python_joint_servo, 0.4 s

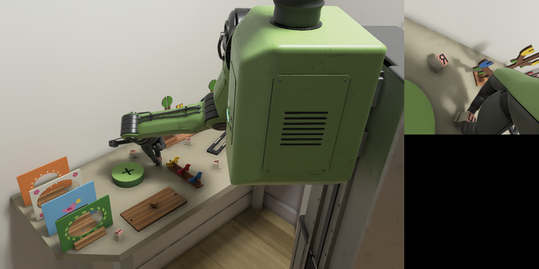R joints 1 38 66 -86 80, 296 -565 25, -34 3 -94, -8 -100 0, 4, tips 15 33 124, 16 59 125, 6 44 69, -10 40 61. Torso joints 822. Base. Camera 194 521 818, -3 -84 -54, -100 3 2
arm.servo_j([0.023, 0.663, 1.160, -1.504, 1.405])
arm.gripper.move(0.004)
arm.move_thumb(0.015, 0.033, 0.124)
arm.move_index(0.016, 0.059, 0.125)
arm.move_middle(0.006, 0.044, 0.069)
arm.move_ring(-0.010, 0.040, 0.061)
torso.move(0.822)
base.move(0.000, 0.000, 0.000)

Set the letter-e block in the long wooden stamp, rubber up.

arm.servo_j([0.016, 0.671, 1.187, -1.530, 1.406])
arm.gripper.move(0.000)
arm.move_thumb(0.016, 0.047, 0.119)
arm.move_index(0.018, 0.046, 0.121)
arm.move_middle(0.007, 0.044, 0.064)
arm.move_ring(-0.010, 0.041, 0.058)
